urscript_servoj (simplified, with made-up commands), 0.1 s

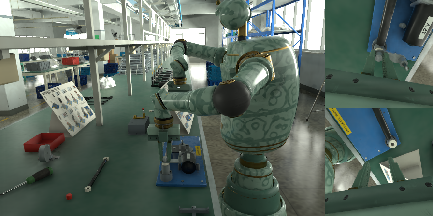R joints 115 31 -110 129 120 -85 45, 345 -97 180, 0 1 -100, 96 -27 -1, 41. L joints 82 69 -89 121 107 -96 -8, 395 310 98, 0 -1 -100, -100 1 0, 17. Torso joints 319. Base. Camera 317 1162 500, 9 -96 -25, -100 -9 -4
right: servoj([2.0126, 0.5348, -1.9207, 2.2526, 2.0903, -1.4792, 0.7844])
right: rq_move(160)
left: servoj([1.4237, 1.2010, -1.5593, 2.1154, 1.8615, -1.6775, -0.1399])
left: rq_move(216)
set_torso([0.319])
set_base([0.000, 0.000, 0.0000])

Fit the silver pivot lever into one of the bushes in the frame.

right: servoj([2.0121, 0.5354, -1.9206, 2.2515, 2.0908, -1.4794, 0.7828])
left: servoj([1.4183, 1.2018, -1.5586, 2.1153, 1.8559, -1.6668, -0.1454])
left: rq_move(255)
set_base([0.000, 0.000, 0.0003])
